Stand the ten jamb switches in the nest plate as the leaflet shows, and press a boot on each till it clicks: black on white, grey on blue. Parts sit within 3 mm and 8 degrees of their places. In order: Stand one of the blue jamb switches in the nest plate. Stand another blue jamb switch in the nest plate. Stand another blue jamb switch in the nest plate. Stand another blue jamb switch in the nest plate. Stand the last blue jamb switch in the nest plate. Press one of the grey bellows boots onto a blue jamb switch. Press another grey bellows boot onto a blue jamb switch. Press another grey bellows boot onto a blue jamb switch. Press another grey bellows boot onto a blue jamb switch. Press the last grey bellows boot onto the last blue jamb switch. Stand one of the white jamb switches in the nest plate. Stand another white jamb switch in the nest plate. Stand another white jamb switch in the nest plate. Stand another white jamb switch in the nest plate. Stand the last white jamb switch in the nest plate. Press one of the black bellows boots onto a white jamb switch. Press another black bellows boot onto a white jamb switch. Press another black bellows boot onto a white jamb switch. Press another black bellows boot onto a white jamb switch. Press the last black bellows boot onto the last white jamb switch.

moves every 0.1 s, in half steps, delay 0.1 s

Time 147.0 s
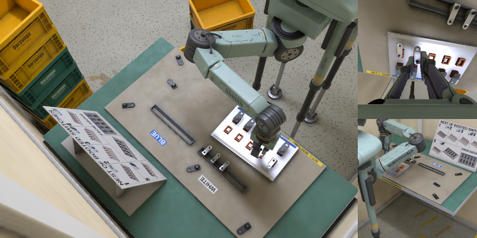C564 R546816372501600500417500556014e494761445

R509528508500518500500e489536491
R506530506500510500500e491534492
R503526502
R502514501
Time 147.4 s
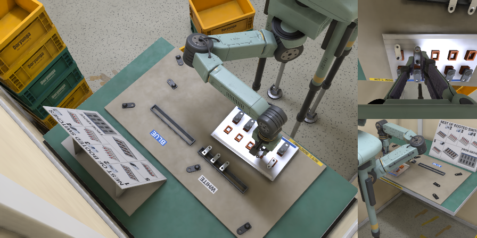C564 R547822373500600500425500566014e492766444

hold
hold
hold
R496502495
R492504493500498500500
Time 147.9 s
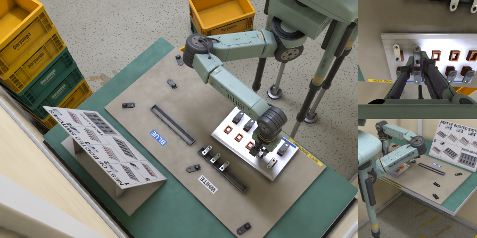C564 R547823373500600500425500566014e492767444

R495504497
R497506501
R499506502
R500506500
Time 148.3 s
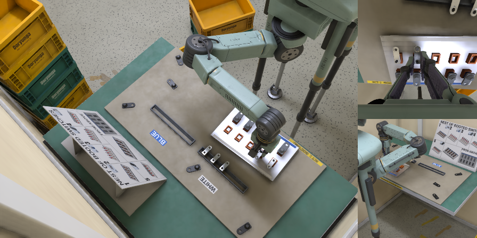C564 R546824372500600500425500566014e492768444

R500506500
R500508500
R499506502
hold
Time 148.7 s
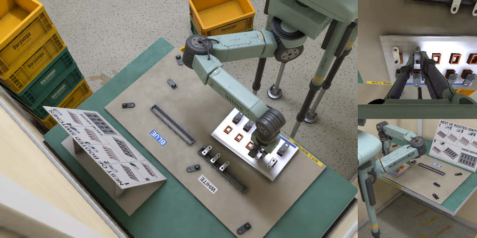C564 R547825372500600500424500566014e492768444

hold
R499504497
R501504494
R501506494
R500508496
